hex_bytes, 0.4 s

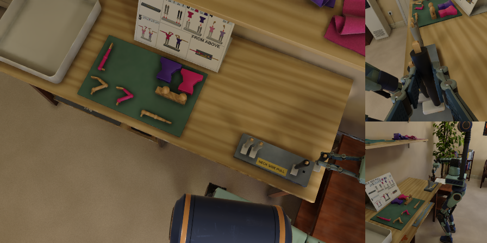R 531 1290 212, -84 43 32, 36 2 93, 22. Base. Camera 1481, 0 96 27, 100 0 0

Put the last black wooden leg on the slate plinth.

7B369E88C7A6A607C3FFF800800800
